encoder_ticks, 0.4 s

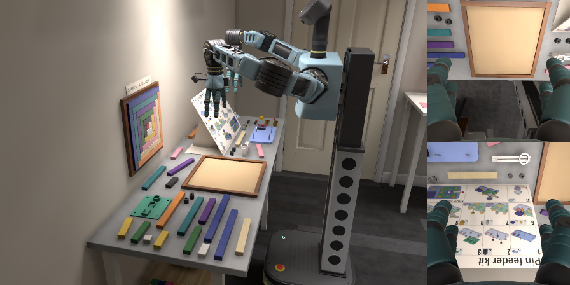R joints 112 26 -88 100 111 -97 -14, 409 -43 306, 0 0 -100, 0 100 0, 112, tips 19 -66 131, 19 66 131, -19 66 131, -19 -66 131. L joints 129 66 -110 113 110 -98 136, 414 279 294, 0 0 -100, 0 -100 0, 112, tips 19 66 131, 19 -66 131, -19 -66 131, -19 66 131. Torso joints 695. Base. Camera 93 1489 675, 24 -89 -38, -97 -26 -1
3320,2340,1042,3191,3315,944,1893,112,19,-66,131,19,66,131,-19,66,131,-19,-66,131,3515,2794,792,3329,3304,929,3592,112,19,66,131,19,-66,131,-19,-66,131,-19,66,131,695,0,0,2048

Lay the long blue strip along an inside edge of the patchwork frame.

3320,2340,1042,3192,3315,944,1894,112,19,-66,131,19,66,131,-19,66,131,-19,-66,131,3516,2803,793,3330,3302,925,3575,108,19,60,131,19,-60,131,-19,-60,131,-19,60,131,695,0,0,2048
